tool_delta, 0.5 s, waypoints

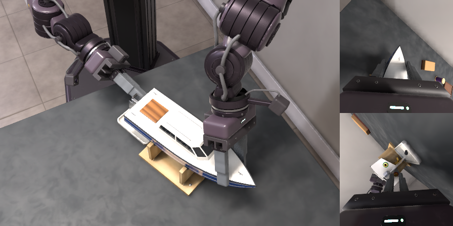R -56 708 492, 73 26 -64, 26 75 61, 13. L 123 682 307, 10 82 -56, -59 -40 -70, 56. Camera 781, 1 85 53, 100 -1 0

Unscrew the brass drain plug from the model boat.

R501500500500501475487 L500500500500500500493
